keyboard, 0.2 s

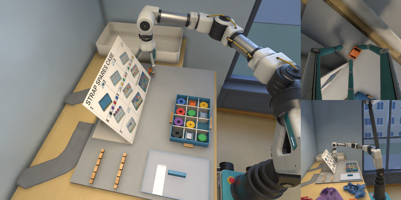R -36 775 836, 0 100 0, 100 0 -8, 61, tips 0 -37 200, 32 18 199, -32 18 199. Base. Camera 816, -3 79 61, 100 3 0

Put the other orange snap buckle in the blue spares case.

> f6 x13 thumb 0 5 0 index -4 -2 0 middle 4 -2 0
